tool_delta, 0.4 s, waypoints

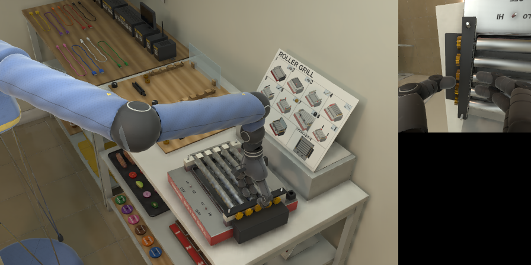R 191 1157 1065, 10 98 -16, -46 19 87, 38, tips 0 -29 158, 15 31 160, -15 32 160. Base. Camera 2160, 0 63 78, 100 0 0

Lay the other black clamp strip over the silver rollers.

R505554435495500498496t500500500i500496501m500497501 B500500500
